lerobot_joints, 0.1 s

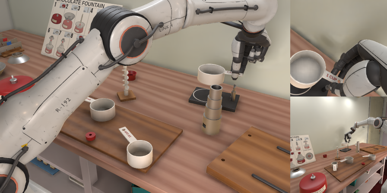R joints 24 48 47 7 66 -55, 830 -238 131, -1 7 -100, 100 9 0, 17, tips 21 45 177, 34 82 178, 8 84 178, -15 61 79, -31 59 72. Torso joints 388. Base. Camera -107 -448 553, 73 46 -50, 53 -85 0
{"j1.pos": 24.2, "j2.pos": 48.0, "j3.pos": 46.6, "j4.pos": 6.8, "j5.pos": 65.6, "j6.pos": -54.8, "grip.pos": 12, "thumb_x.pos": 21.0, "thumb_y.pos": 45.1, "thumb_z.pos": 176.7, "index_x.pos": 34.2, "index_y.pos": 82.4, "index_z.pos": 178.1, "middle_x.pos": 8.3, "middle_y.pos": 83.9, "middle_z.pos": 177.6, "ring_x.pos": -14.7, "ring_y.pos": 61.2, "ring_z.pos": 79.3, "little_x.pos": -31.2, "little_y.pos": 59.1, "little_z.pos": 71.8, "t1.pos": 387.8, "forward.pos": 0.0, "left.pos": 0.0, "turn_left.pos": 0.0}

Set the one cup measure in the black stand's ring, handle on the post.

{"j1.pos": 23.7, "j2.pos": 46.0, "j3.pos": 51.1, "j4.pos": 7.5, "j5.pos": 62.3, "j6.pos": -54.4, "grip.pos": 2, "thumb_x.pos": 23.0, "thumb_y.pos": 65.2, "thumb_z.pos": 170.6, "index_x.pos": 31.4, "index_y.pos": 69.3, "index_z.pos": 173.8, "middle_x.pos": 8.6, "middle_y.pos": 76.1, "middle_z.pos": 174.8, "ring_x.pos": -15.0, "ring_y.pos": 61.6, "ring_z.pos": 78.9, "little_x.pos": -30.5, "little_y.pos": 59.0, "little_z.pos": 71.8, "t1.pos": 387.7, "forward.pos": 0.0, "left.pos": 0.0, "turn_left.pos": 0.0}
